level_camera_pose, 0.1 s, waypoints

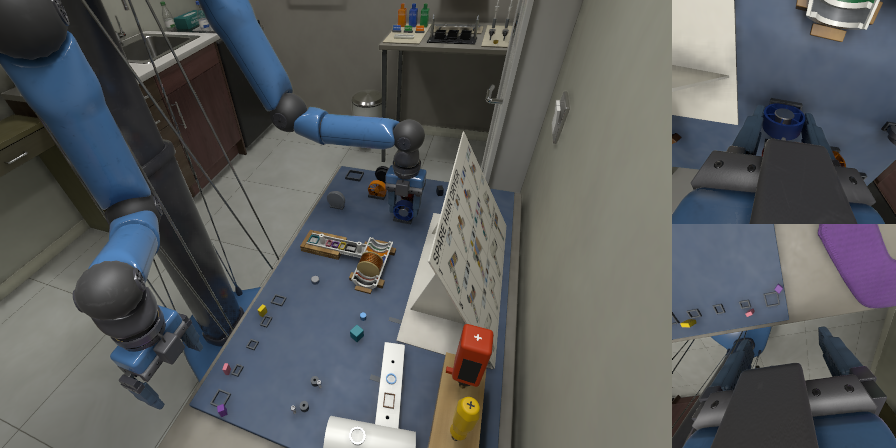R -319 584 292, 0 100 0, -35 0 -94, 94. L 136 671 778, 0 100 0, -93 0 36, 54. Base. Camera 1566, -5 68 74, 100 8 0
R420646323500600500465500406094 L534668444500600500407500536054 B500500500

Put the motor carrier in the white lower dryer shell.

L528662435500600500407500536049 B501500500
